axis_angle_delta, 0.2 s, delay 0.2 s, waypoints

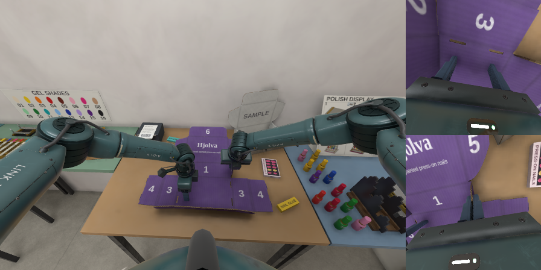R 553 -128 889, 34 -3 -94, -4 -100 1, 3. L 471 61 836, 0 -1 -100, 100 -5 0, 72. Base. Head 0 40. Camera 112 -1 1431, 77 0 -64, 0 -100 0

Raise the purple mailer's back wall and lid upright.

right position: -5.8 0.9 -2.1; rotation: 0.11 -0.93 0.34 4.0; gripper: 0.4
left position: 0.1 0.3 -1.6; rotation: 0.14 0.04 0.99 2.3; gripper: 7.2
base: -0.1 0.0 0.0
